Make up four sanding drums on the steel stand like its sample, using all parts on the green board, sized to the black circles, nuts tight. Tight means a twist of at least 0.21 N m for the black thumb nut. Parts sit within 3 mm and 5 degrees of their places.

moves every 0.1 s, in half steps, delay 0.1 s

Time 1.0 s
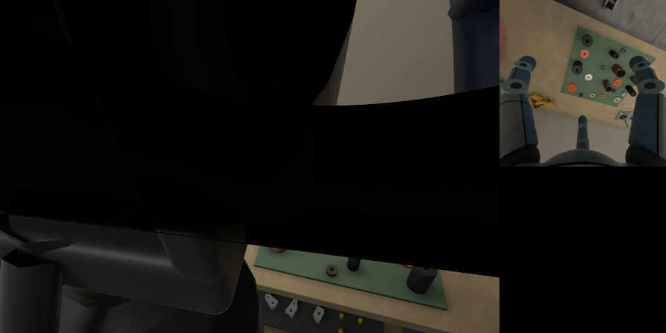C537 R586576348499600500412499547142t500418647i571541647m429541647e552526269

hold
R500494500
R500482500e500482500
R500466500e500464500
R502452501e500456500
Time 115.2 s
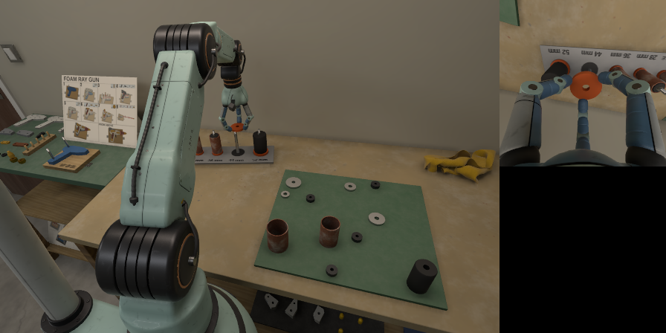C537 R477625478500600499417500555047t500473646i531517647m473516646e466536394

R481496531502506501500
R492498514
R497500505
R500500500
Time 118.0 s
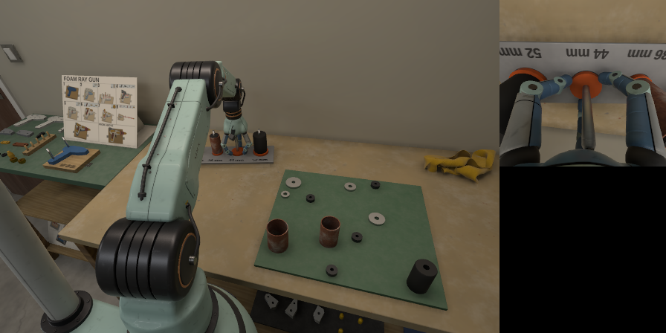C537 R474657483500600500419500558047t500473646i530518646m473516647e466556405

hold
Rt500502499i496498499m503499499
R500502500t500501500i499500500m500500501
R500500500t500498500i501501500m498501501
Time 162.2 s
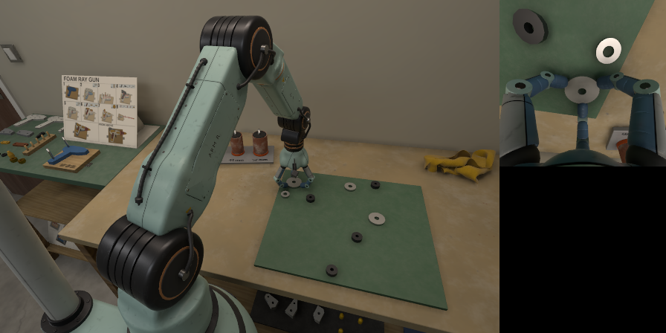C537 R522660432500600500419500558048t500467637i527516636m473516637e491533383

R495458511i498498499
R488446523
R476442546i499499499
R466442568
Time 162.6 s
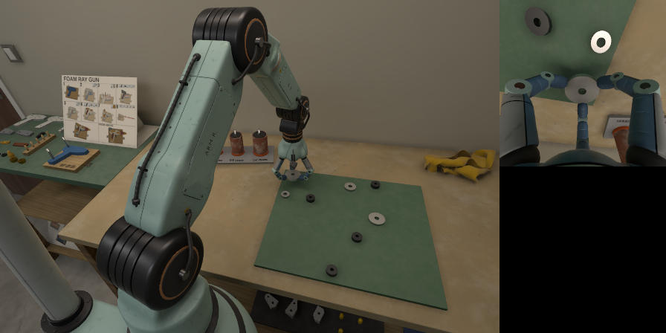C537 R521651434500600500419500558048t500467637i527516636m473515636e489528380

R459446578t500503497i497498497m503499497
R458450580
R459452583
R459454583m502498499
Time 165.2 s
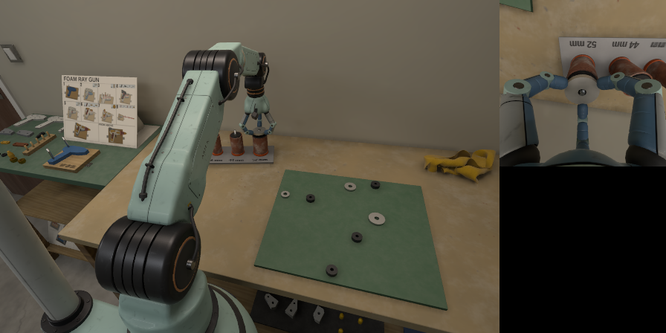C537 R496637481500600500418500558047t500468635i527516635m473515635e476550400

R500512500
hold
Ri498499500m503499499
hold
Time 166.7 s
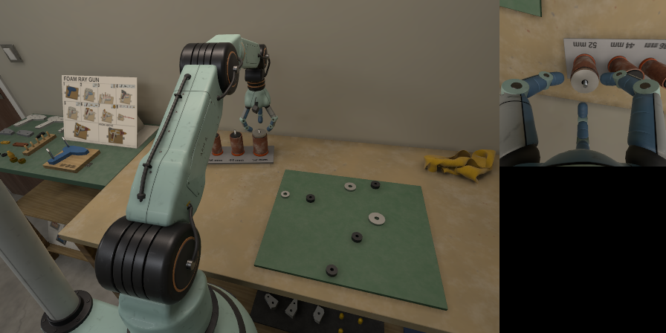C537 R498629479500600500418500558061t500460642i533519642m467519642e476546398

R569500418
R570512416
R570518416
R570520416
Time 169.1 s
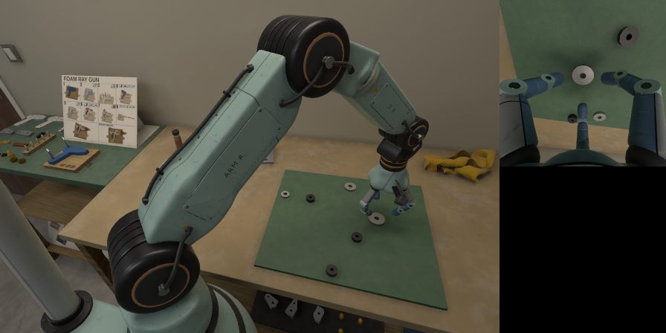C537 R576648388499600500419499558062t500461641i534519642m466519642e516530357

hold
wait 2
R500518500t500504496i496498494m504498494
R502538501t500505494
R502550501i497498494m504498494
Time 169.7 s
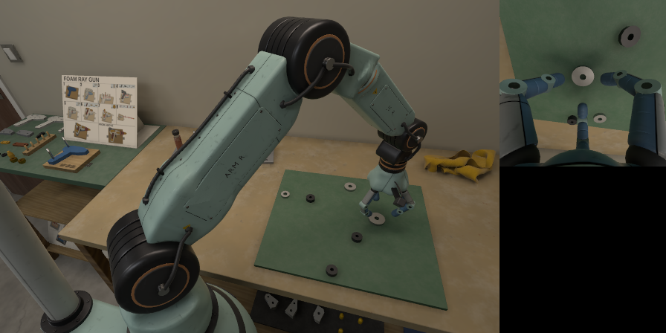C537 R576650388500600500419500558057t500463639i531518639m468518639e516531357

R500548500t500504499i495497499m505497499
R498536499t500498502i500500499m500500499
R500524500t500501500i499500500m501500500
R500516500t500503501i493496496m507496496
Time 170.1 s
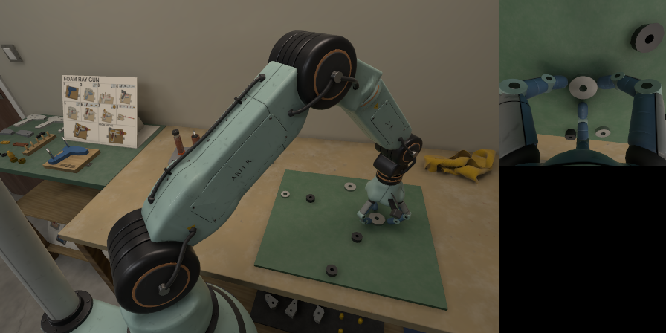C537 R576659388499600500419499558050t500466637i528516635m472516635e519536359

R500512500t500499501i501501500m499501500
Rt500500499i500500499m499500500
Rt500498498i505502501m495503501
Rt500498499
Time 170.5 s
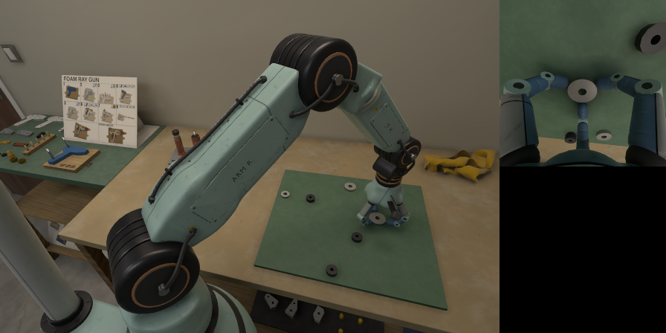C537 R576661388500600500419500558048t500467635i527516634m473516635e520538360

R498504499500500500500t500498499
Ri502501501m498501501
Rt500499500
Rt500504498i499500499m502499499
R500506500t500505499i497499499m504498499
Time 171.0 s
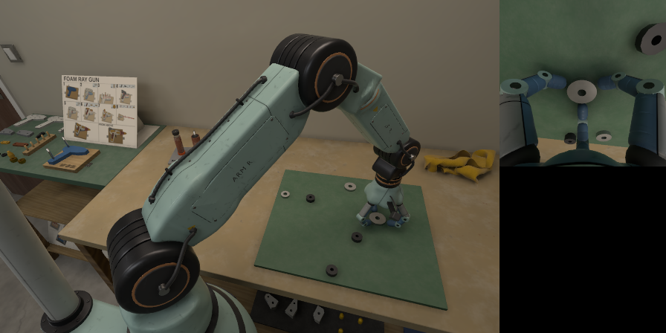C537 R576661388500600500419500558051t500465634i528516634m471516634e520538360

R500510500t500508497i492495496m509495496
Rt500510496i487493493m513492493
Rt500507497i490494495m510495495
Rt500501499i498499499m502499499
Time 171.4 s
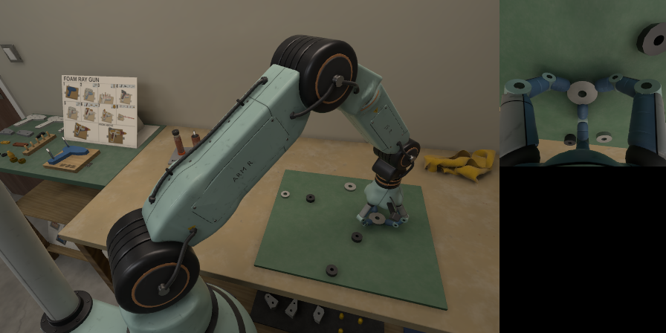C537 R576662388500600500419500558039t500472631i523513631m476513631e520538360

Rt500499501i501500501m499501501
hold
Rt500501500i499500500m501500500
hold
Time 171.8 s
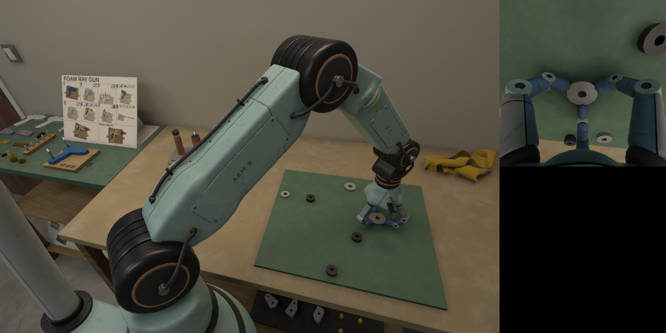C537 R576662388500600500419500558040t500471631i524514631m476514631e520538360

Rt500504500i497498500m504498500
hold
R500498500
R498492499
R498482499
R499470502
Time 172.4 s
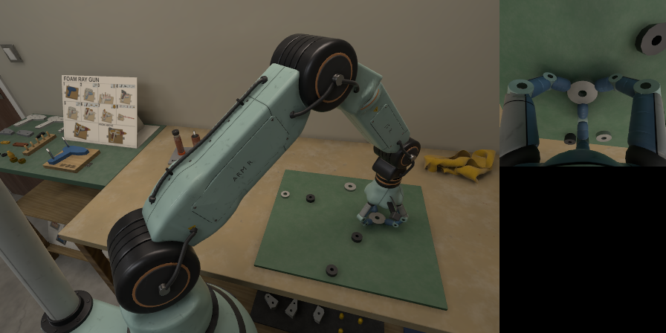C537 R576661388500600500419500558040t500472633i524514632m476514632e520538360

R492458509
R479450520
R459454540
R439462561
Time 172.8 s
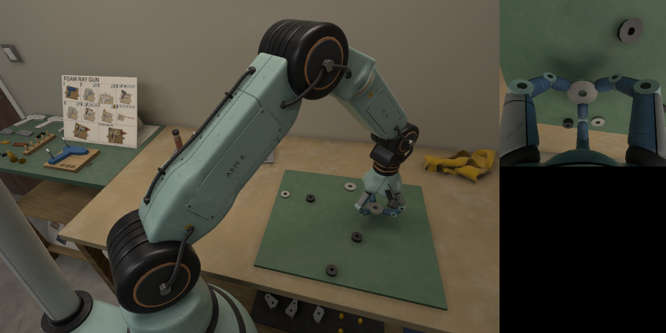C537 R573651391500600500419500558040t500472633i524514632m476514632e516532359

R428472571
R424478571
R426480572
R426480572
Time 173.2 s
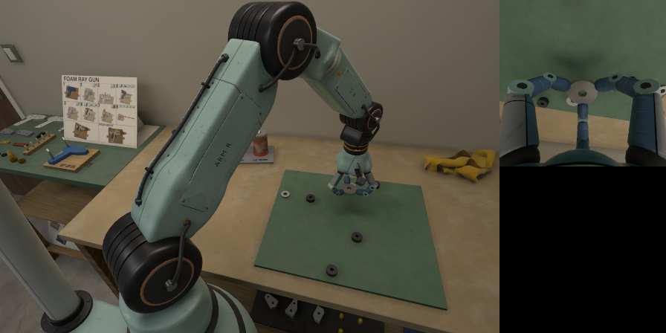C537 R557645406501600500419501558040t500472633i524514632m476514632e506526364

R426482572
R425480573
R426480572
R426482572
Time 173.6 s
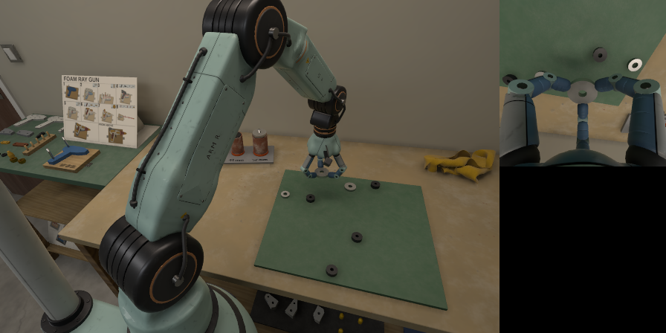C537 R540641421501600500419501558040t500472633i524514632m476514632e496523370

R427482573
R427480573
R427480570
R426482572
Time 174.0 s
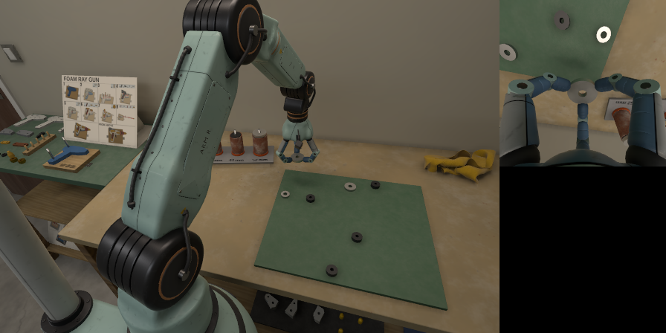C537 R523637437501600499419501558040t500472633i524514632m476514632e488523376

R426482572
R426480572
R426480572
R425482573
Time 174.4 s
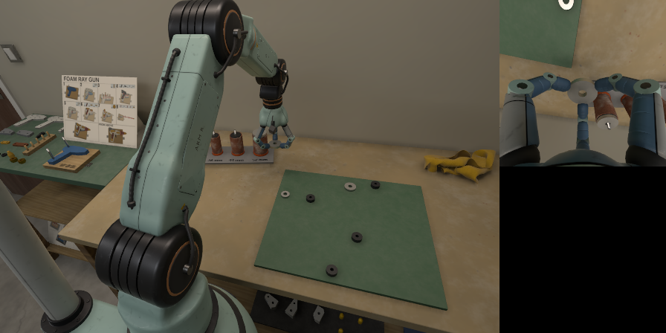C537 R507632452501600499419501558040t500472633i524514632m476514632e480525382

R426484572502500501500
R426484572
R426488572
R426494572
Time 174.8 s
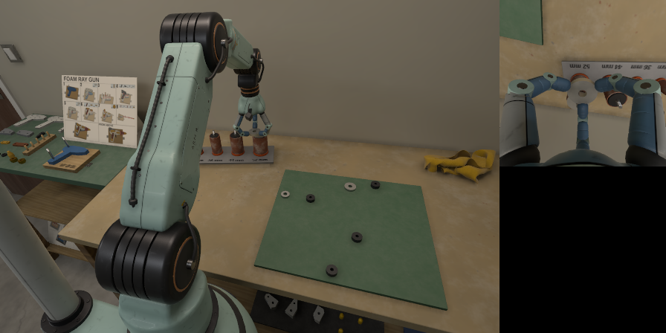C537 R490628468500600500419501558040t500472633i524514632m476514632e473531389

R434498565
R445498555
R459498540i496498498m504497498
R473500526
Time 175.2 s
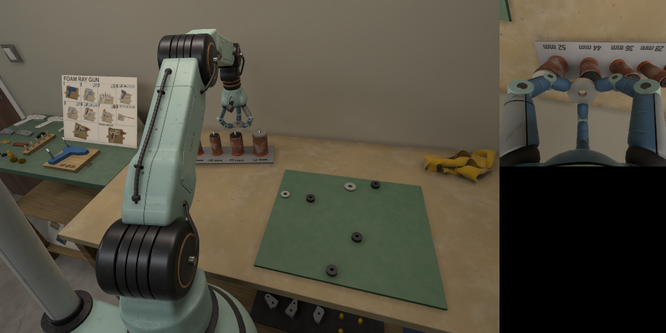C537 R476628481500600499419501558040t500472633i524514632m476514632e466541397

R485500512
R496500502
hold
hold
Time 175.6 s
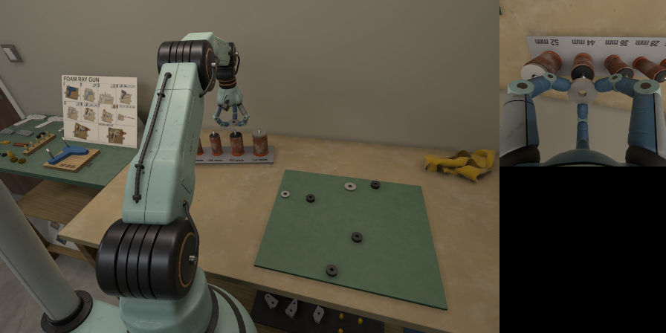C537 R473628483500600500419500558039t500472633i524514632m476514632e464544400

hold
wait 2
R500518500
R500534500
R500532500
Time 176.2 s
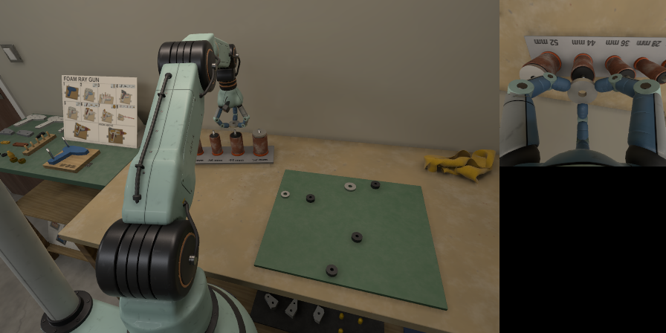C537 R473630483500600500419500558039t500472633i524514632m476514632e464545400

R500520500
R500518500
R500518500
R500520500
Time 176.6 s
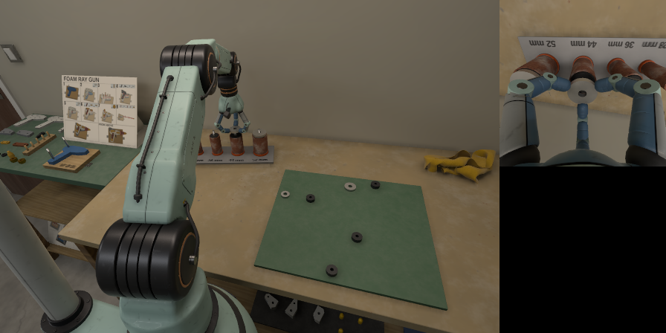C537 R473636483500600500419500558039t500472633i524514632m476514632e464547401

R500522500
R500518500
R500512500
hold
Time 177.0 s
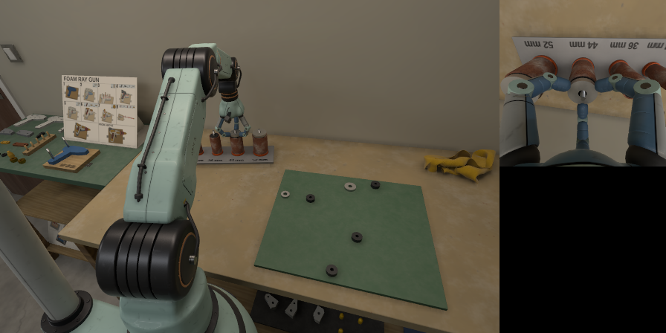C537 R473639483500600500419500558039t500472633i524514632m476513632e465548402

R500502500
R500502500
hold
Rt500502499i498498500m503499499
Rt500501500i499499500m501500500
R500500500t500499500i501501500m499500500
R500498500t500497500i503502500m497501500
R500494500t500494502i504503502m496502502
R500486500t500493504i506503505m493504505
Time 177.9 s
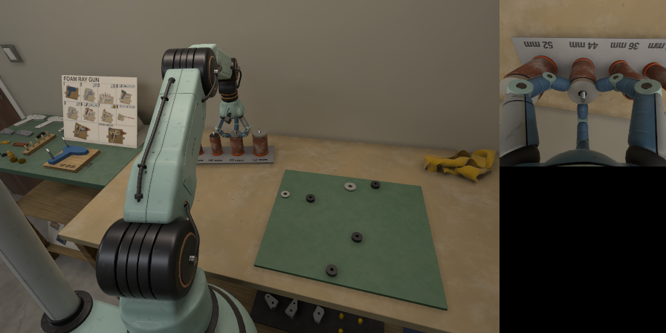C537 R473640483500600500419500558042t500471633i525515632m475514632e465548402

R500476500t500496503i504502504m495503504
R503460499
R510448495
R536452475
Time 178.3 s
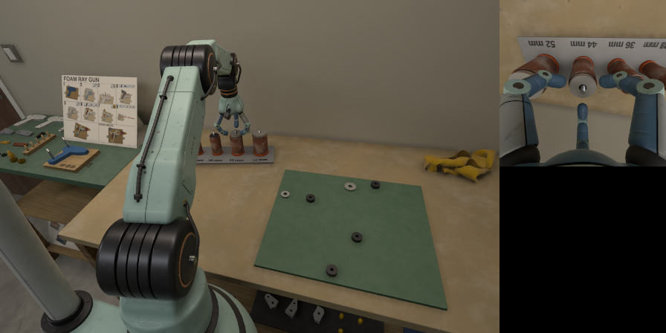C537 R473634483500600500419500558054t500465636i530518636m469517637e464546400

R562464456
R580484446
R584502443
R586512444
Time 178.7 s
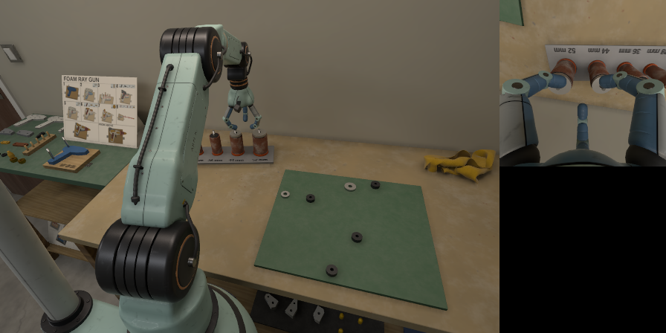C537 R485627475500600500419500558054t500465636i530518636m469517637e470537394

R587516443i501500500
R585518442
R584520443
R584522443t500499501
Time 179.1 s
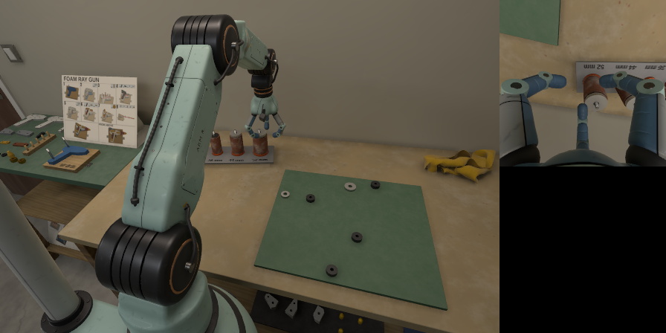C537 R504630463500600500419500558054t500465636i531518636m469517637e478532388

R584524443
R584524443
R581524444
R582524442
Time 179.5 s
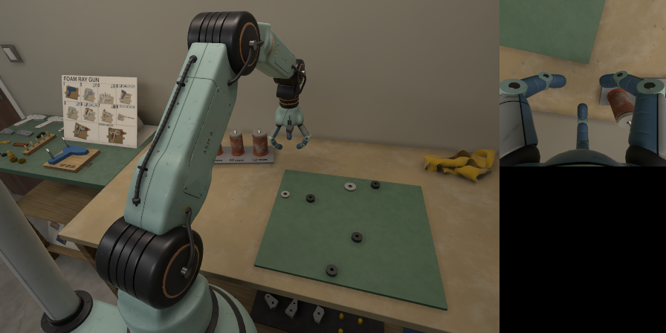C537 R523635451500600500419499558055t500464637i531518636m469517637e487531383

R584524443
R584524443
R585524442
R584524443
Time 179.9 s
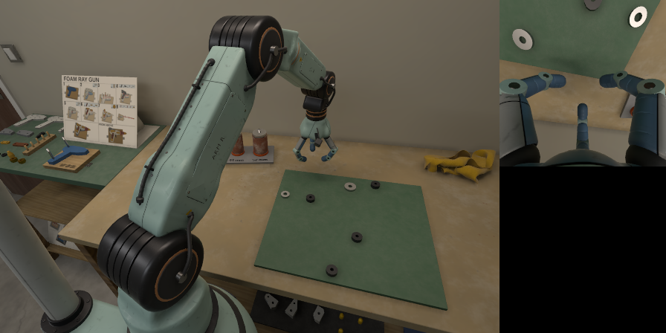C537 R542640439499600500419499558055t500464637i531518636m469517637e497533379

R582522447
R574520452
R561518458
R546512467
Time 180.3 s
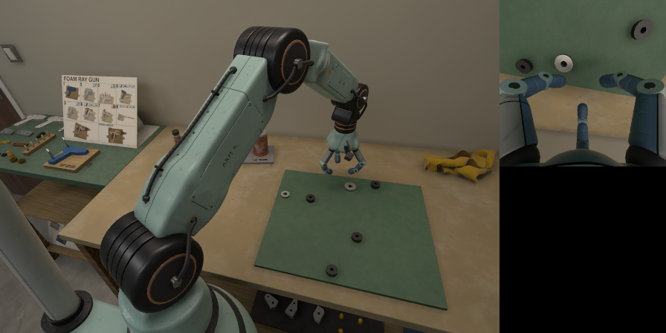C537 R560645427499600500419499558055t500464637i531518636m469517637e507537375

R529508480
R514504492
R504502498
hold
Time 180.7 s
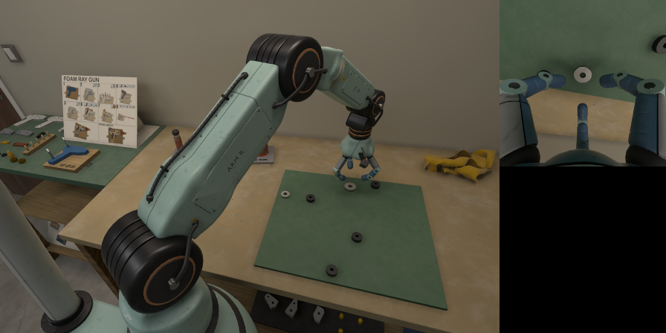C537 R567647423500600500419499558055t500464637i531518636m469517637e511540373

hold
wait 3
R500520500t500505496i496498496m504498496
R500540500t500506498i493496498m507497498
R500552500t500502499i497498497m503498497
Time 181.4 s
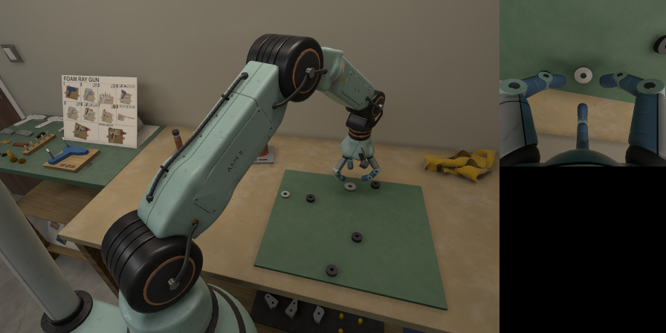C537 R567649422500600500419500558054t500465636i530517636m470517636e511540374

R500550500t500502500i497498499m503498499
R498540499t500507496i489494493m511494493
R500524500t500500499i501501499m499501499
R500516500
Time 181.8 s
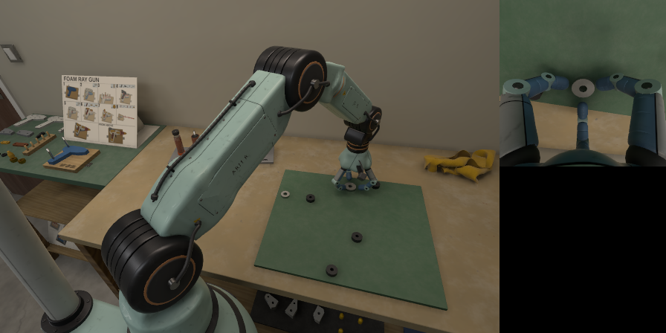C537 R567659422500600500419500558041t500470634i524514632m476514632e514546376

R500510500t500496500
R500506500
hold
hold
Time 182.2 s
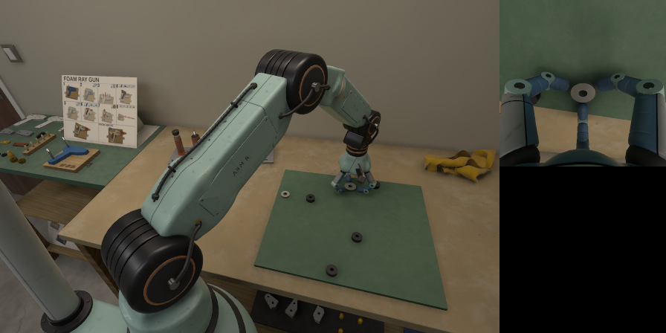C537 R567662422500600500419500558045t500469632i526515632m474515632e514547376

Rt500503500i497498501m504498501
R500502500
hold
Rt500505500i496498500m504498500
Ri496498500m504497500
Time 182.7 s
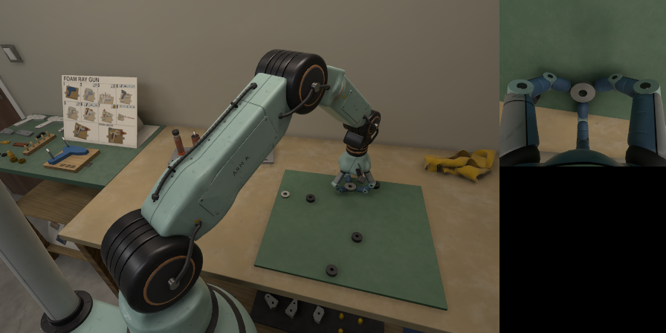C537 R567661422500600500419500558039t500472632i524514632m477513632e514547376

Rt500504500m504497500
Rt500500501i499499501m501499501
Rt500500499i498499499m502499499
Rt500502498i496498497m504498497
hold
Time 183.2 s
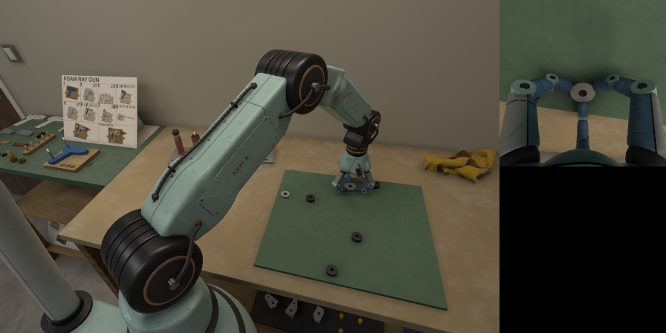C537 R567661422500600500419500558033t500475632i521512632m480512632e514547376

Rt500503499i495497498m504497498
R500496500i496498499
R500490500
R500482500i496498499
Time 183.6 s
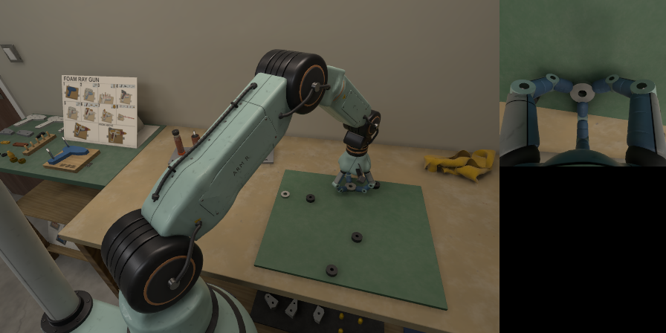C537 R567661422500600500419500558031t500475632i520512632m480511632e514547376

R499472502
R489458507
R474448515
R449450530
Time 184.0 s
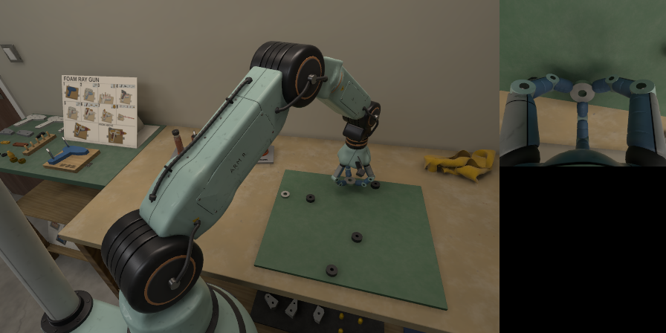C537 R565654423500600500419500558031t500475632i520512632m480511632e512543375

R425460543
R413468550
R410474551
R410478551
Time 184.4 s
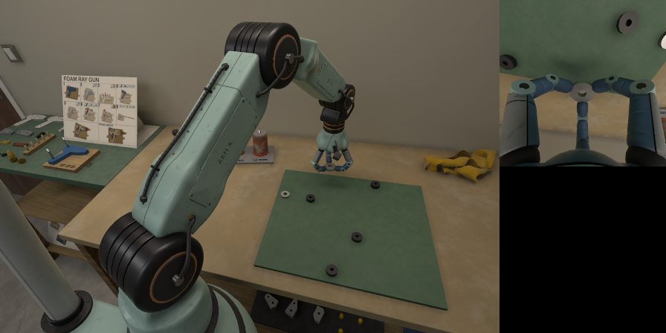C537 R549645433500600500419500558031t500475632i520512632m480511632e502535377

R409476552
R411476553
R408476554
R410478551
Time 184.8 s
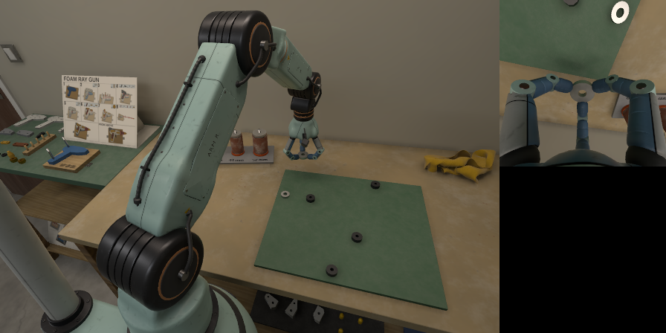C537 R528640444501600500419500558031t500475632i520512632m480511632e491530381

R410476551
R410476551
R412478552i496497498m504498499
R411478553
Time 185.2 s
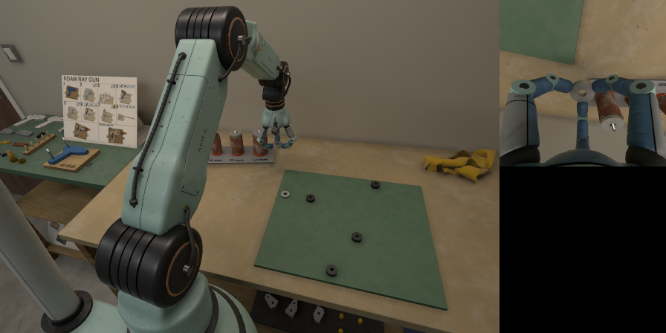C537 R508635455501600500419501558031t500475632i520512632m480511632e481529384

R409478552
R409480552
R409482552
R409486552
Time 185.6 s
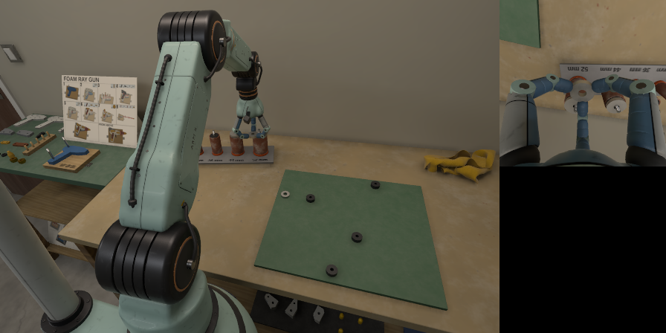C537 R488630466501600500419501558031t500475632i521511632m480511632e472530389

R408490554
R409494552
R409496552
R417498548
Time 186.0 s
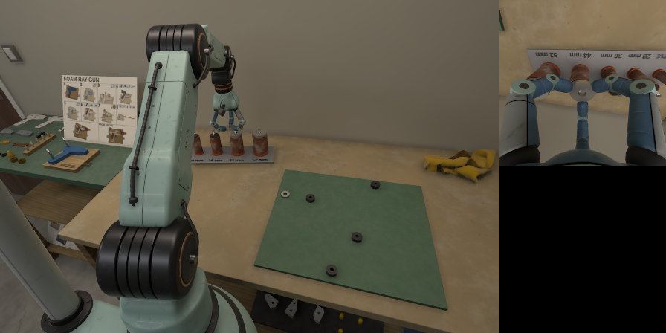C537 R468628477500600500419501558031t500475632i521511632m480511632e463536395

R428500541
R449500530
R470500519
R486500508
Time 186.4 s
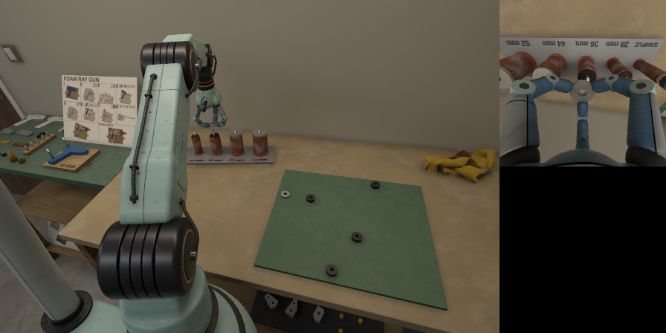C537 R454628485500600499419501558031t500475632i521511632m480511632e455544400

hold
hold
hold
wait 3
R499518502
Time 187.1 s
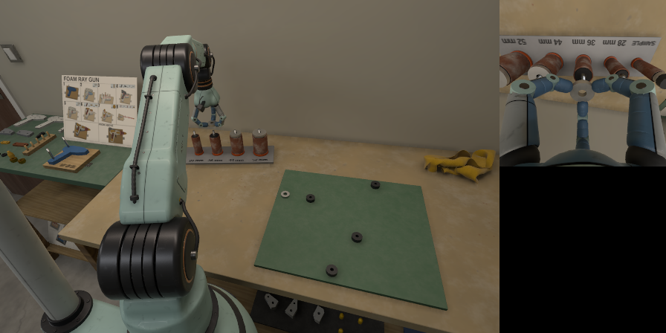C537 R452628485500600500419500558031t500475632i521511632m480511632e454545401

R499534502
R499532502
R499522502
R500518500
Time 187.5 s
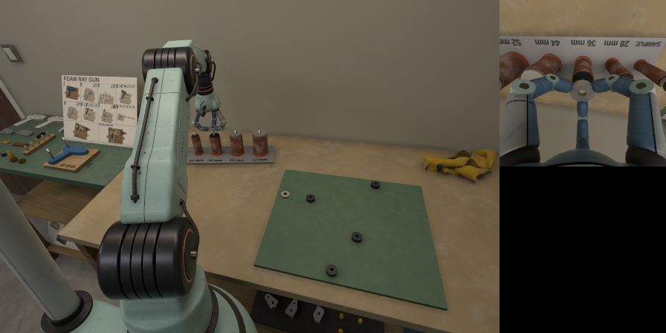C537 R452633486500600500419500558031t500475632i521511632m480511632e454548402

R500518500
R500520500
R500522500
R500518500
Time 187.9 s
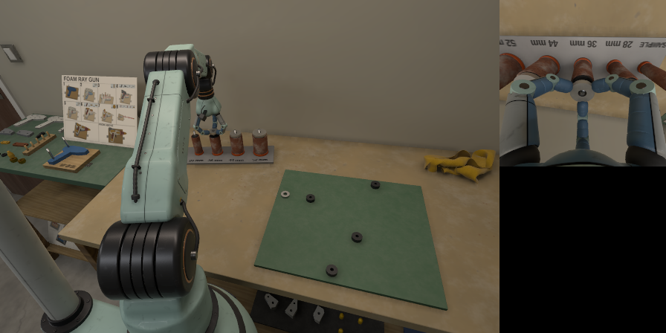C537 R452637486500600500419500558031t500475632i521511632m480511632e454549403

R500512500
hold
hold
Rt500502499i497498498m503498498
